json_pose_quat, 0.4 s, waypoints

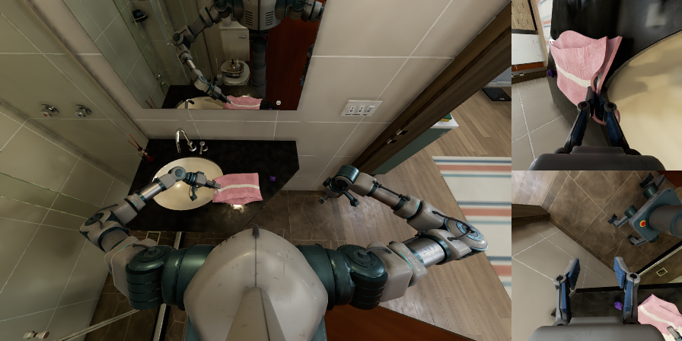R 325 -335 991, 0 -1 -100, -69 73 0, 58. L 409 210 909, 0 -73 -68, 0 68 -73, 5. Base. Head 0 62. Camera 51 0 1771, 47 0 -88, 0 -100 0
{"right": {"position": [0.325, -0.335, 0.991], "rotation": [0.002, 0.369, -0.929, 0.002], "gripper": 0.058}, "left": {"position": [0.409, 0.210, 0.909], "rotation": [0.001, -0.003, -0.916, 0.401], "gripper": 0.005}, "base": [0.000, 0.000, 0.000], "head": [0.000, 1.080]}

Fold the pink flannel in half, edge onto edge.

{"left": {"position": [0.409, 0.199, 0.915], "rotation": [0.004, 0.003, -0.966, 0.259], "gripper": 0.000}, "head": [0.001, 1.080]}
